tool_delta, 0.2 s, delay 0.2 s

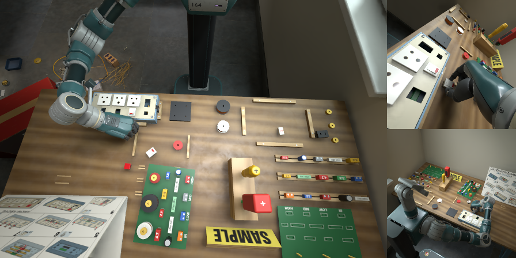R -237 639 215, 0 100 -1, 100 0 -8, 9, tips 15 30 124, 16 65 125, 7 44 67, -10 40 59, -21 39 54. Base. Camera 667, 0 95 33, 100 -1 0

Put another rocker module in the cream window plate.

R506493468500500500491t501516495i502484495m500500496r500501498l500501498 B500500500
